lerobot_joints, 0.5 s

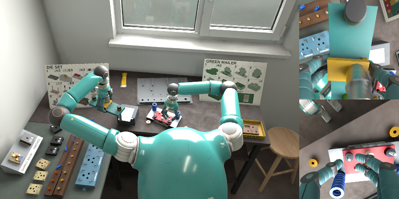R joints 108 47 -81 103 91 -80 27, 468 -45 822, -2 2 -100, 60 80 1, 24, tips 0 -21 145, 12 20 146, -12 20 147. L joints 105 94 -61 110 -73 98 11, 455 333 989, 0 0 -100, 84 -54 1, 65, tips 0 41 145, 12 -41 146, -12 -41 146. Torso joints 395. Base. Camera -543 214 1979, 71 -9 -69, -12 -99 1
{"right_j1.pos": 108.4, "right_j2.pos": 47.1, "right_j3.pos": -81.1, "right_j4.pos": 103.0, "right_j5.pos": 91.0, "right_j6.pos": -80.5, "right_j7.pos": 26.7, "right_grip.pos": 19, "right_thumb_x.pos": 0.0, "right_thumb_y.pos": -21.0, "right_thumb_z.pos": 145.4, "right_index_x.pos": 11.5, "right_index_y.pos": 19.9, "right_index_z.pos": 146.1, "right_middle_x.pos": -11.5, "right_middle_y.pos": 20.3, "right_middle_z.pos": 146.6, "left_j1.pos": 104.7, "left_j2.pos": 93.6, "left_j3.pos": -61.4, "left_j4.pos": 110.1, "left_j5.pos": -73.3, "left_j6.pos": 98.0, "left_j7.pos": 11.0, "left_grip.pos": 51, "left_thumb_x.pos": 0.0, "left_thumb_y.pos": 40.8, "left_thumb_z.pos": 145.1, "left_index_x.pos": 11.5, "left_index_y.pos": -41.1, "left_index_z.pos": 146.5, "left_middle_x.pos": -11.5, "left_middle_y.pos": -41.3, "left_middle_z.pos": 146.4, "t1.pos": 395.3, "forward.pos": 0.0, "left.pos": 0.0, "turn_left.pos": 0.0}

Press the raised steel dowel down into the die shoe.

{"right_j1.pos": 113.0, "right_j2.pos": 42.3, "right_j3.pos": -81.9, "right_j4.pos": 91.4, "right_j5.pos": 94.1, "right_j6.pos": -82.0, "right_j7.pos": 62.9, "right_grip.pos": 20, "right_thumb_x.pos": 0.0, "right_thumb_y.pos": -22.2, "right_thumb_z.pos": 145.3, "right_index_x.pos": 11.5, "right_index_y.pos": 20.5, "right_index_z.pos": 146.3, "right_middle_x.pos": -11.5, "right_middle_y.pos": 20.6, "right_middle_z.pos": 146.9, "left_j1.pos": 105.3, "left_j2.pos": 93.6, "left_j3.pos": -61.0, "left_j4.pos": 110.1, "left_j5.pos": -73.0, "left_j6.pos": 98.8, "left_j7.pos": 11.2, "left_grip.pos": 40, "left_thumb_x.pos": 0.0, "left_thumb_y.pos": -6.0, "left_thumb_z.pos": 126.2, "left_index_x.pos": 11.5, "left_index_y.pos": -1.1, "left_index_z.pos": 135.4, "left_middle_x.pos": -11.5, "left_middle_y.pos": -0.3, "left_middle_z.pos": 133.5, "t1.pos": 394.8, "forward.pos": 0.0, "left.pos": 0.1, "turn_left.pos": 0.0}
